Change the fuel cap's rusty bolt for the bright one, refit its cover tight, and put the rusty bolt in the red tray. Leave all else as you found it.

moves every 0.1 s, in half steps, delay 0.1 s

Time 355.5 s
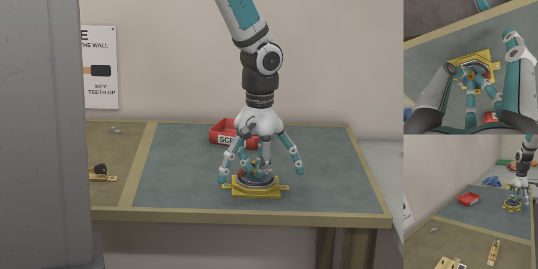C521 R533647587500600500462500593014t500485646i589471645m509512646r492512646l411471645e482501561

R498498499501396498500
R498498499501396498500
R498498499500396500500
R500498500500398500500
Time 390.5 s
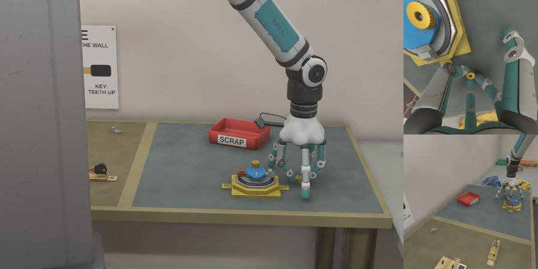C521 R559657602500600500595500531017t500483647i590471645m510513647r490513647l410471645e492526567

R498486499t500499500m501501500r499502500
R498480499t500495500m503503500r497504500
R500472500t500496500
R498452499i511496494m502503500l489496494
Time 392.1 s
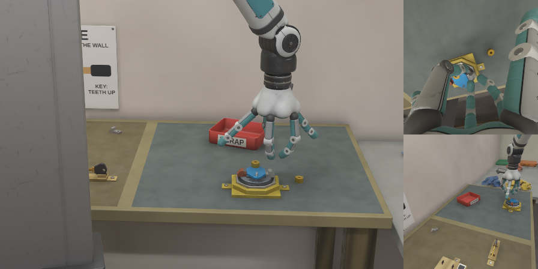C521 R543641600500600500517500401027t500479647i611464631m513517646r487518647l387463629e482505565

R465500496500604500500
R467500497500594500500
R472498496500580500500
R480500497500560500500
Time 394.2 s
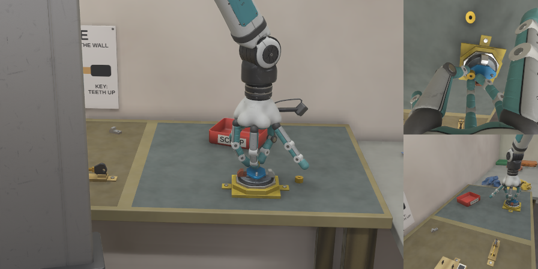C521 R534647599500600500426500433017t500484647i611464631m510513647r490513647l387463629e480503566

Rt500504498m497497498r503496498
Rt500511493i499501501m494492494r507490493l504501503
Rt500517488i496502504m490487489r511485489l506502505
Rt500513491i493502506m492490492r508488492l506502505
R498498499500494500500i493502505m493490493l506502505
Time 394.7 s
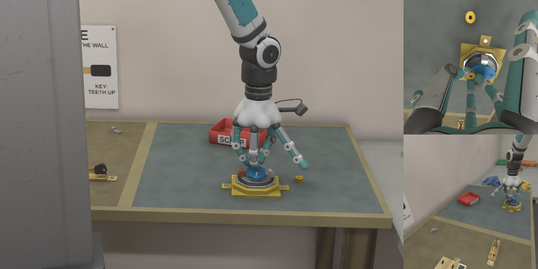C521 R534647599500600500426500433014t500486646i609465633m509512646r491512647l390464632e480503566

R498500499500472500500i494502505l506502505
R498500499500446500500l506502505
R498500499500422500500i494502504l506502504
R498500499500406500500t500515491i497501502m493489492r509488491l506502504
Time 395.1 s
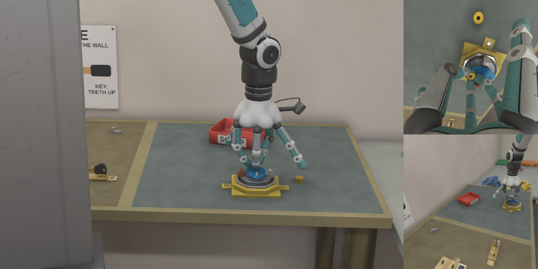C521 R534647599500600500441500419013t500486646i602467638m508512646r491512647l397466637e481504566

R498500499500416500500t500516490m492487491r510487490l506502504
R498500499500440500500t500518488i498501501m491486490r511485489l507502504
R498500499502468501500
Rt500518489i497501502
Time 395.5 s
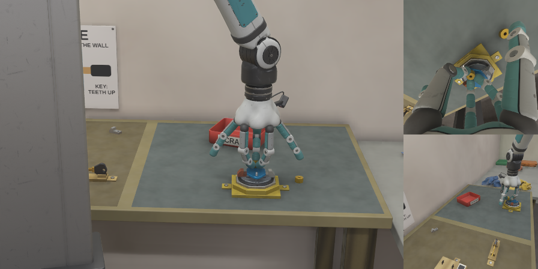C521 R534647599500600500495500400013t500486646i598468641m508512646r491512646l404469642e481504566

R499500497500498500500i497501502l504501502
hold
R498500499
R498500499500496500500t500517490m492488492r510487491l502501501
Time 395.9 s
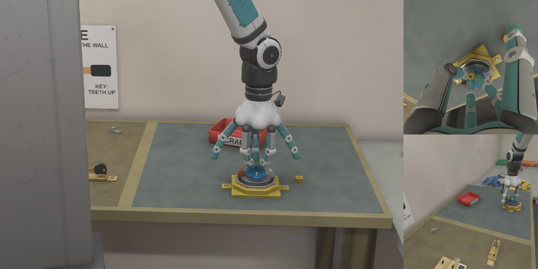C521 R534647599500600500501500400013t500486646i595469643m508512645r491512646l409470644e481504566

R498498499500476500500t500514492m494490494r509489493l502501501
R498496499500450500500t500512493m495491495r507490494
R498498499500422500500t500511494m495492495r507491494
R498498499500404500500t500509495m496493496r506493495
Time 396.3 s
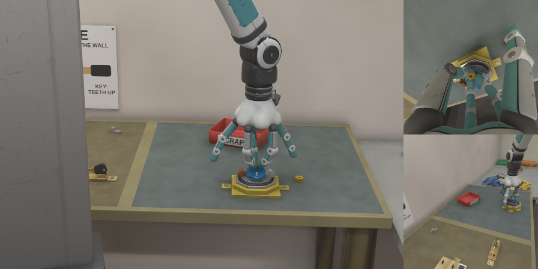C521 R534647599500600500520500402013t500486646i594470643m509512646r491512647l411471645e481504566

R498498499500398500500r506492495
R498498499502396501500r506493495
R498498499502396501500t500509495i500500499m497493496r505493495
R498498499500396500500
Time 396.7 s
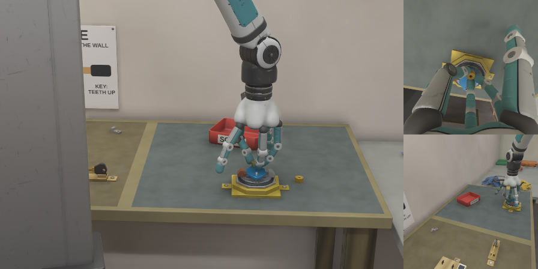C521 R533647599500600500581500441014t500486646i594470643m509512646r491512647l411471645e481504566

R498498499501396498500
R500498500500396500500t500508496i496501502m497494497r505493496
R501498498500396500500i495501502
R498498499500396500500
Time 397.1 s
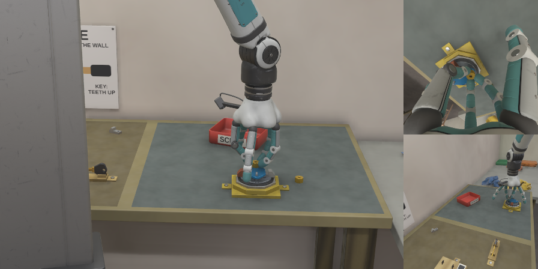C521 R534647599500600500599500514014t500485646i594470643m509512646r491512646l411471645e481504566

R498498499500396500500
R498498499500396500500
R498498499500396500500
R498498499500396500500
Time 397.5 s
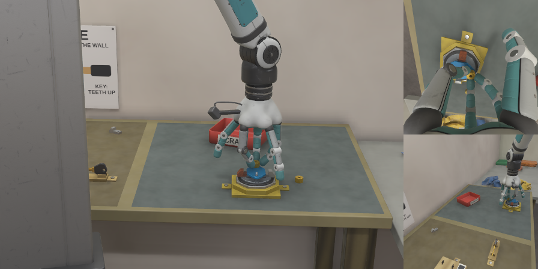C521 R534647599500600500560500580014t500485646i589471645m509512646r491512646l411471645e481503566

R498498499500396500500
R498498499500396500500
R498498499500396500500
R499498497500396500500
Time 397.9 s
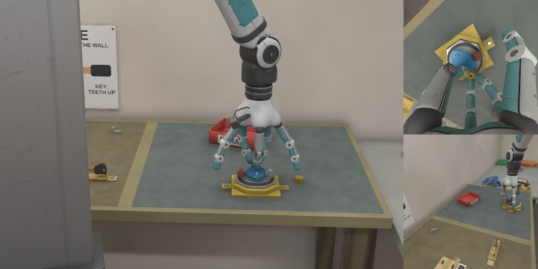C521 R534647599500600500487500599014t500485646i589471645m509512646r491512646l411471645e481503566

R499498497500396500500
R498498499500396500500
R498498499500396500500
R498498499502396501500
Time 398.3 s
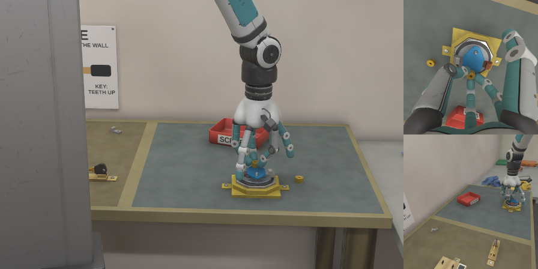C521 R534647599500600500421500561014t500485646i589471645m509512646r491512647l411471645e481503566

R498498499502396501500
R499498497501400498500
R499498497501418498500
R498498499500440500500
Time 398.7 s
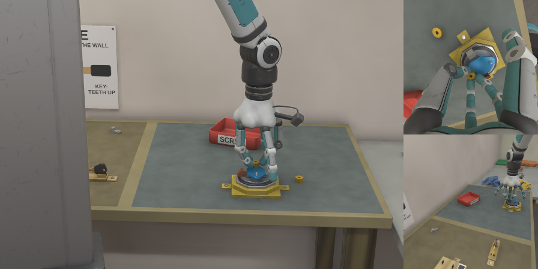C521 R534647599500600500401500489014t500485646i589471645m509512646r491512647l411471645e480503566

R500498500500468500500
hold
hold
R498498499500502500500t500506497m497495497r504495497
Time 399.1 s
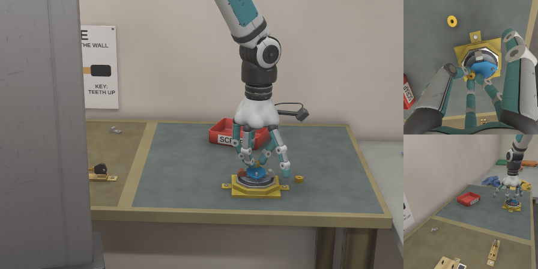C521 R534647599500600500407500462014t500485646i589471645m509512646r491512647l411471645e481503566

R498498499500506500500t500502499m499498499r501498499
R498498499500512500500t500499500m500501500r499500500
R499498497500524500500r499501500
R499498497500554500500t500499500m501501500
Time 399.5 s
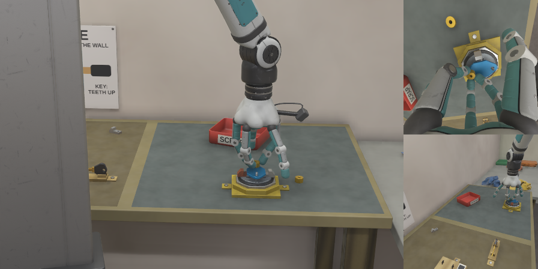C521 R534647599500600500406500466016t500485647i589471645m510513647r491513647l411471645e480503566

R498498499500586500500r499501500
R498498499500602500500t500497500i502500499m502503500r498502500l498500499
R498498499500604500500
R498498499500604500500i504499498r498502500l496499498
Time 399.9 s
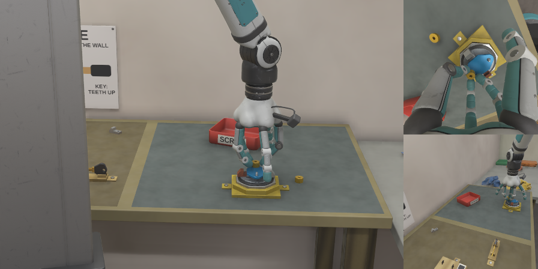C521 R534647599500600500402500522019t500483647i589471645m511514647r490514647l411471645e480503566

R498498499500604500500t500498500i511496494l488496493
R498498499500604500500i513496492l485495491
R499498497500604500500i516495490l486495490
R499498497500604500500i513496490l489496491
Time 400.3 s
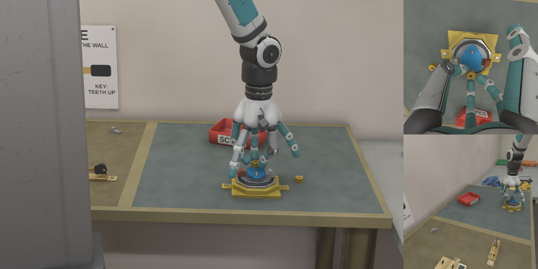C521 R534646599500600500446500584024t500480647i598468640m512516647r488516647l401468640e480503566

R498498499500604500500i510497492l492497493
R498498499500604500500l494498495
R498498499500604500500i503499497l496499497
R498500499500604500500
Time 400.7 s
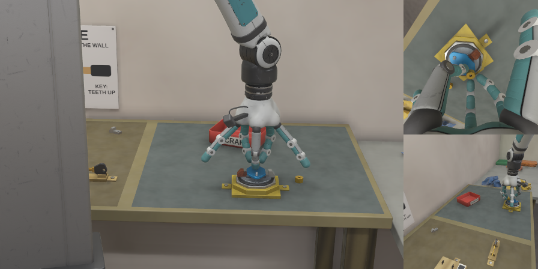C521 R534646599500600500520500598025t500480647i611464630m512516647r488516647l389464631e480503566

R498500499500604500500
R498498499500604500500
R498498499500604500500
R499498497500604500500
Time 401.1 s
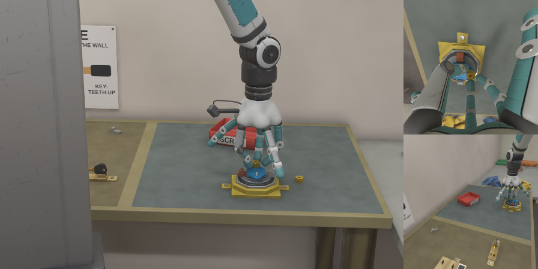C521 R534647599500600500583500555025t500480647i612464629m512516647r488516647l387464629e480503566

R499498497500604500500
R498498499500606500500
R498498499500606500500
R498498499500604500500
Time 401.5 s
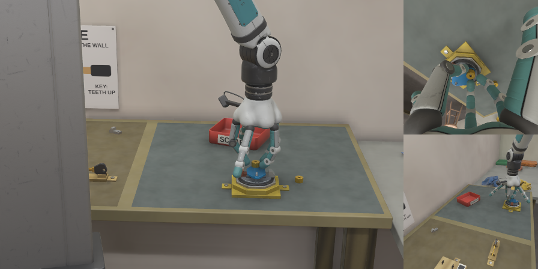C521 R534647599500600500598500480025t500480647i612464629m512516647r488516647l387464629e480503566

R498498499500604500500
R498498499500604500500
R499498497501604498500
R499498497501604498500
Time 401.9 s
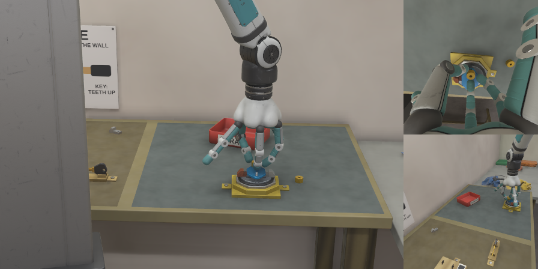C521 R533647599499600500555500417025t500480647i612464629m512516647r488516647l387464629e481503566

R498498499500604500500
R498498499500604500500
R498498499500604500500
R498498499500604500500
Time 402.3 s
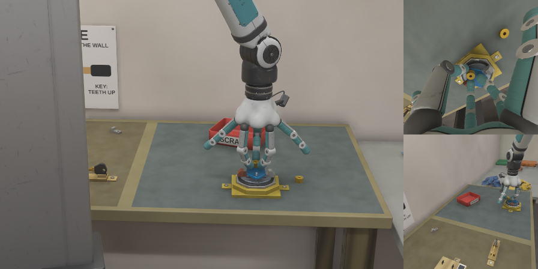C521 R534647599500600500481500402025t500480647i612464629m512516647r488516647l387464629e481503566

R498498499500594500500t500502500m498498500r502498500
R498498499500554500500t500505500m497496500r504495500
R498498499500512500500m497496500
R499498497500490500500t500505500m497496500r504495499
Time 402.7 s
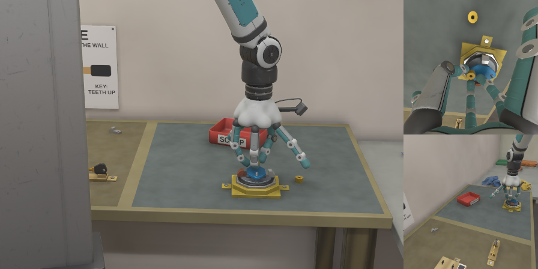C521 R534647599500600500427500432021t500481647i612464629m511515647r489515647l387464629e481503566

R499498497500474500500t500505500m496495500r501498499
R500498500501442498500t500503498m498498498r503496497
R500498500501410498500t500506496i499500502m497496496r505494496l502500502
R498498499500398500500t500508494i496501504m496492494r508492494l506502505
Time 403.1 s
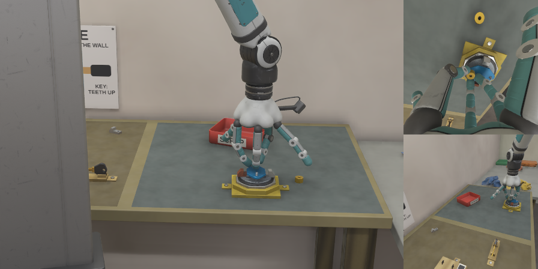C521 R534646599500600500444500417015t500485648i612464629m508513648r490513648l387464629e480503566

R498496499500396500500i494502505l507502506
R498496499500396500500i494502505m497493496r507493495l506502505
R498496499500396500500i494502505l506502505
R500496500500396500500i494502505l506502505
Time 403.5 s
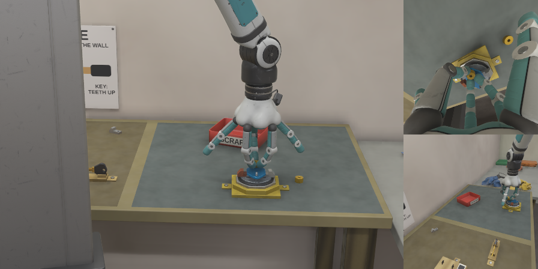C521 R534647599500600500518500402014t500485646i607465634m508512646r491512647l393465635e480503566

R500496500500394500500i494502504l506502504
R498496499500394500500i494502504l505502503
R498496499502396501500i494502504
R498496499502396501500i493502504l505502503
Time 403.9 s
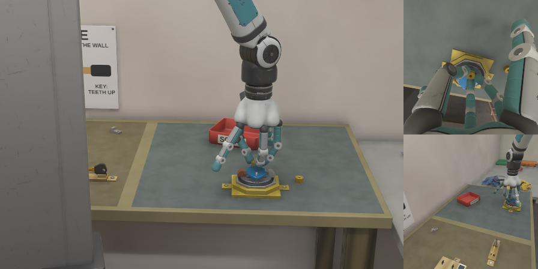C521 R534647599500600500582500443014t500485646i601467639m509512646r491512647l401468640e480503566

R498496499500396500500i493502504l506502504
R498496499500396500500i493502504l506502504
R498496499500396500500i494502503l504501502
R498496499500396500500
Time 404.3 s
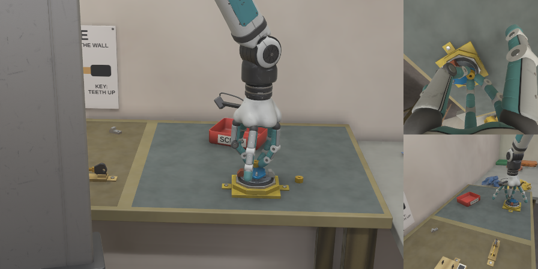C521 R534647599500600500598500517014t500485646i593470643m509512646r491512647l406470643e480503566

R498494499500396500500
R498496499500396500500l501500500
R498496499500396500500l502500501
R498496499500396500500
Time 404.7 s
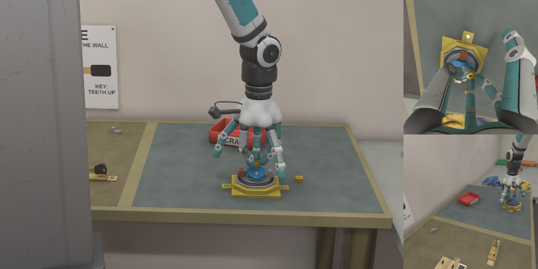C521 R534646599500600500558500581014t500485646i589471645m509512646r491512647l408470644e480503566

R498496499502394501500
R499496497502394501500
R499496497500396500500
R498496499501396498500
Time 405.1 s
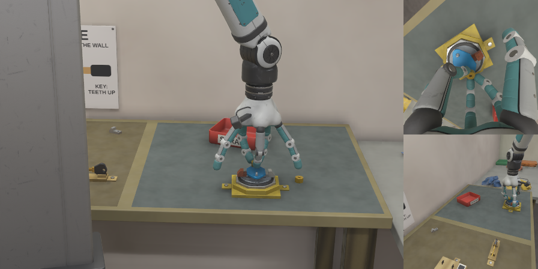C521 R534646599499600500483500599014t500485646i589471645m509512646r491512647l410470645e480503566

R498496499501396498500
R499496497500396500500
R498496499500396500500
R498496499500396500500
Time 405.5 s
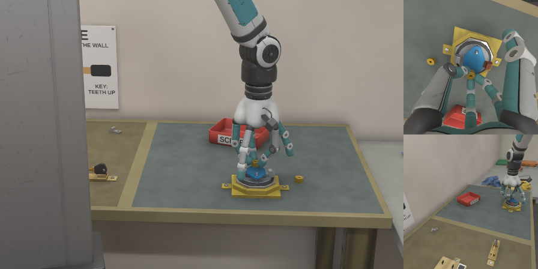C521 R534646599500600500419500559014t500485646i589471645m509512646r491512647l410470645e480503566

R498498499500396500500
R500498500500396500500
R501498498501408498500
R499496497501446498500
